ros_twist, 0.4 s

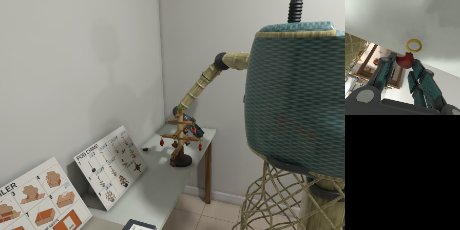R 589 -560 68, -70 -6 -71, 14 -99 -5, 38. Base. Camera 50 1016 803, 41 -85 -33, -91 -42 -4

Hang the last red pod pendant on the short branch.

twist: {linear: {x: 0.081, y: 0.090, z: 0.069}, angular: {x: 0.67, y: -0.03, z: 0.85}}
gripper: {position: 0.036}
cmd_vel: {linear: {x: 0.000, y: 0.000}, angular: {z: 0.000}}
